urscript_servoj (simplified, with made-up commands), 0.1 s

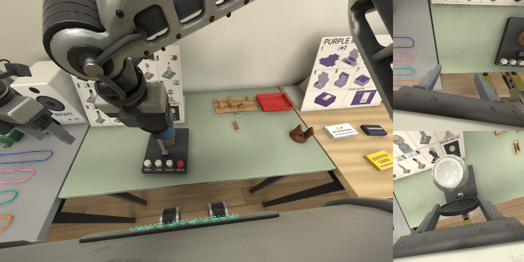R joints 117 -3 -101 106 -81 77 -68, 330 82 217, 26 -2 -97, -10 -99 -1, 83. L joints 112 83 -107 125 95 -93 27, 330 340 191, 0 0 -100, -26 -97 0, 76. Torso joints 374. Base. Head -6 55. Camera 112 -8 476, 57 -6 -82, -10 -99 0
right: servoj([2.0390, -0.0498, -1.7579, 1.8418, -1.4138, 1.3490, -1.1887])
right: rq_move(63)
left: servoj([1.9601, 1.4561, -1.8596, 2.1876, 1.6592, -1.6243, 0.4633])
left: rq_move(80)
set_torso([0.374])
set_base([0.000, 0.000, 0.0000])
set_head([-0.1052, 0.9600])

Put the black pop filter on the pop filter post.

right: servoj([2.0361, -0.0514, -1.7615, 1.8429, -1.4174, 1.3465, -1.1861])
right: rq_move(86)
